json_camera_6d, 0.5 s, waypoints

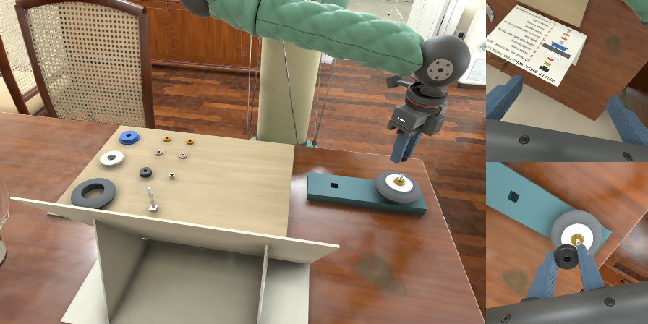R 344 -17 712, -1 77 64, 83 -35 44, 27. L 235 -244 402, -36 86 36, 93 34 13, 110. Camera 578, 1 -77 -64
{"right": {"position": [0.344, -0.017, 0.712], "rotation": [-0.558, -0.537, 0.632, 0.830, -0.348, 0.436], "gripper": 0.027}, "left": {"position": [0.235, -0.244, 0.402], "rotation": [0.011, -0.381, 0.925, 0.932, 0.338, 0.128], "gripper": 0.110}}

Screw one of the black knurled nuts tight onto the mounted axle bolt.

{"right": {"position": [0.366, -0.015, 0.711], "rotation": [-0.574, -0.532, 0.622, 0.819, -0.357, 0.450], "gripper": 0.020}, "left": {"position": [0.235, -0.244, 0.402], "rotation": [0.011, -0.381, 0.925, 0.933, 0.335, 0.127], "gripper": 0.110}}
